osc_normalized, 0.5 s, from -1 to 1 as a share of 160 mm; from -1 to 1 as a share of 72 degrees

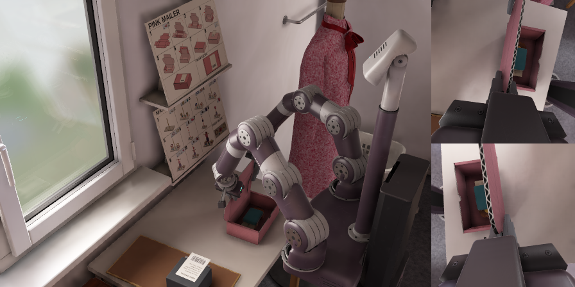R 456 -206 900, 3 51 -86, 99 9 9, 7. L 440 -37 928, 9 -49 -87, -99 -9 -5, 8. Base. Camera -304 1244 2151, 45 -70 -55, -84 -54 0

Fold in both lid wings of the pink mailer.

[0.000, 0.000, 0.000, 0.000, 0.000, 0.000, 1.00, -0.020, 0.160, 0.085, 0.051, -0.001, 0.004, 0.35, 0.000, 0.000, 0.000]
